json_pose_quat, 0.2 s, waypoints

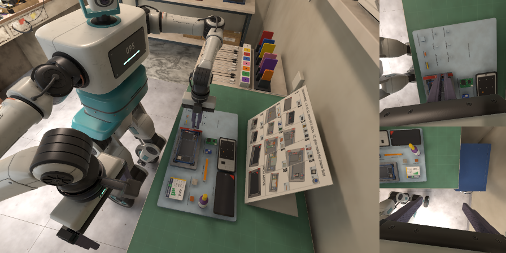R 338 -434 1014, 0 0 -100, 0 -100 0, 128. L 397 39 854, 0 0 -100, 98 19 0, 9. Base. Camera 530 -504 1505, -18 62 -77, 93 35 6
{"right": {"position": [0.338, -0.434, 1.014], "rotation": [0.001, 1.000, 0.000, 0.000], "gripper": 0.128}, "left": {"position": [0.397, 0.039, 0.854], "rotation": [0.001, -0.637, -0.771, 0.000], "gripper": 0.009}, "base": [0.000, 0.000, 0.000]}

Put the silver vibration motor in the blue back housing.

{"right": {"rotation": [0.000, 1.000, 0.000, 0.000]}, "left": {"position": [0.410, -0.014, 0.856], "rotation": [-0.001, -0.637, -0.771, 0.000], "gripper": 0.008}}
